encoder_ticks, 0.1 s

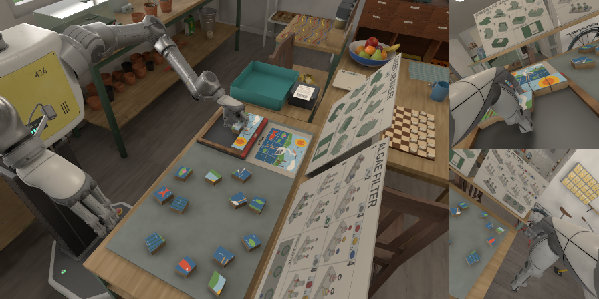R joints 73 66 -38 129 -108 101 -108, 486 -176 343, 0 0 -100, 100 0 0, 104, tips 9 -10 133, 25 112 135, 7 113 135, -11 113 131. L joints -18 78 -21 106 -12 -10 103, 503 513 42, 32 -23 -92, -94 -16 -28, 23, tips 15 -24 122, 18 -77 124, 7 -48 68, -11 -47 60. Torso joints 774. Base. Camera 874 -339 835, -32 63 -70, 89 46 1
2875,2799,1612,3519,823,3198,818,104,9,-10,133,25,112,135,7,113,135,-11,113,131,1839,2933,1811,3255,1907,1929,3224,23,15,-24,122,18,-77,124,7,-48,68,-11,-47,60,774,0,0,2048

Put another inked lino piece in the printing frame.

2874,2799,1612,3518,823,3198,817,104,9,-10,133,25,112,135,7,113,135,-11,113,131,1843,2935,1808,3253,1910,1929,3224,24,15,-23,122,18,-77,123,7,-48,68,-11,-47,60,774,0,0,2048
